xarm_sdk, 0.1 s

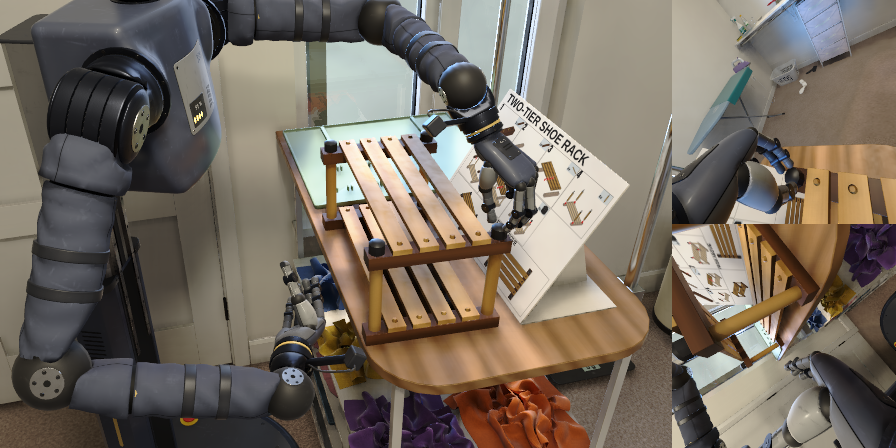R 290 -99 128, -30 77 56, 24 63 -74, 96, tips 15 -12 123, 21 106 124, 4 106 125, -13 107 122, -28 104 102. L 610 -25 215, 0 0 -100, -82 57 0, 17, tips 15 -31 124, 24 -63 125, 6 -63 126, -10 -41 66, -21 -39 59. Base. Camera 461 -967 806, -11 83 -55, 99 12 -1
right.set_servo_cartesian([290.4, -98.9, 128.5, -52.6, -22.0, 5.2])
right.set_gripper_position(850)
right.move_thumb(15.0, -12.1, 123.0)
right.move_index(21.1, 105.7, 124.2)
right.move_middle(4.0, 106.4, 125.3)
right.move_ring(-12.5, 106.7, 121.6)
right.move_little(-28.2, 104.4, 102.2)
left.set_servo_cartesian([609.9, -25.0, 215.4, 180.0, 0.2, -124.8])
left.set_gripper_position(149)
left.move_thumb(14.8, -31.0, 124.5)
left.move_index(23.9, -62.8, 125.2)
left.move_middle(6.2, -63.0, 125.7)
left.move_ring(-9.6, -40.5, 65.8)
left.move_little(-21.5, -39.2, 59.5)
base.move(0.0, 0.0, 0.0)

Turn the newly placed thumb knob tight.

right.set_servo_cartesian([290.5, -99.1, 128.4, -52.6, -22.0, 5.2])
right.move_thumb(14.9, -12.0, 123.1)
right.move_index(21.1, 105.6, 124.3)
right.move_middle(3.9, 106.3, 125.3)
right.move_ring(-12.6, 106.7, 121.6)
right.move_little(-28.2, 104.3, 102.2)
left.set_servo_cartesian([610.7, -26.6, 215.8, 180.0, 0.2, -101.4])
left.set_gripper_position(146)
left.move_thumb(14.9, -31.0, 124.5)
left.move_index(23.4, -62.7, 125.1)
left.move_middle(6.5, -62.8, 126.0)
left.move_ring(-9.7, -40.5, 65.3)
left.move_little(-21.2, -39.0, 59.7)
